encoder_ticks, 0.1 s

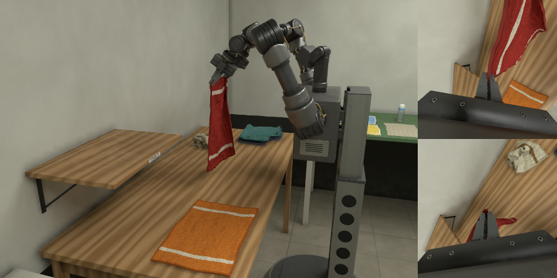R joints 158 14 -114 102 -68 27 40, 517 -115 508, 58 -1 -82, -57 -72 -40, 4. L joints 157 16 -112 102 -71 27 86, 512 126 509, 57 1 -82, -82 -2 -57, 3. Torso joints 693. Base. Camera -24 1668 765, 32 -89 -31, -94 -34 -2
3840,2202,746,3203,1273,2361,2506,4,3830,2225,774,3212,1235,2356,3030,3,693,0,0,2048

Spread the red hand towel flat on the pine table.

3847,2199,735,3203,1283,2365,2403,2,3830,2225,774,3212,1233,2356,3033,5,693,0,0,2048
